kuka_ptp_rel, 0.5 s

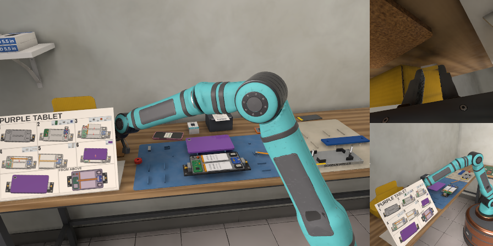R joints -50 24 90 18 17 -22, 675 754 33, 42 64 -64, -83 55 0, 25. Base. Camera -385 520 614, 89 -13 -43, -16 -99 -5

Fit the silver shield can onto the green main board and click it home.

PTP_REL {A1 0.28, A2 -2.20, A3 1.64, A4 0.97, A5 0.48, A6 -1.21}
GRIP(21.9)
